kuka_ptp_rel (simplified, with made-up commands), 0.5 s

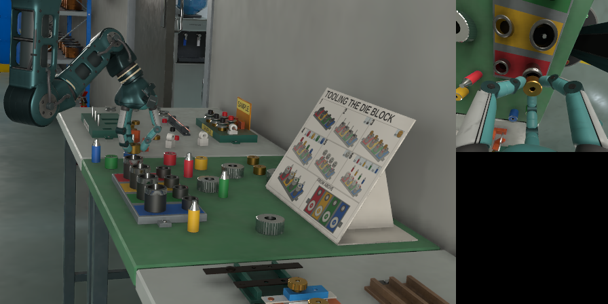R joints -43 -11 133 -34 -97 -131, 300 120 898, 0 1 -100, -95 31 0, 27, tips 0 -21 152, 19 11 152, -19 11 152. Torso joints 729. Base. Camera -43 -1561 1296, 32 92 -23, 95 -31 6

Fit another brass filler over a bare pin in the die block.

PTP_REL {A1 0.06, A2 -0.91, A3 -2.24, A4 0.21, A5 2.64, A6 1.71}
GRIP(11.9)
